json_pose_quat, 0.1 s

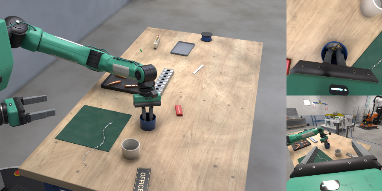R 547 -92 290, 60 80 -7, 80 -58 16, 110. L 719 292 26, 18 -25 -95, -81 -58 0, 16. Camera 1217 -751 899, -38 75 -54, 89 45 1
{"right": {"position": [0.547, -0.092, 0.290], "rotation": [0.256, -0.627, -0.378, -0.631], "gripper": 0.110}, "left": {"position": [0.719, 0.292, 0.026], "rotation": [0.071, 0.878, -0.452, 0.138], "gripper": 0.016}}

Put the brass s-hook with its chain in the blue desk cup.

{"right": {"rotation": [0.256, -0.626, -0.378, -0.632]}, "left": {"position": [0.719, 0.293, 0.029], "gripper": 0.025}}
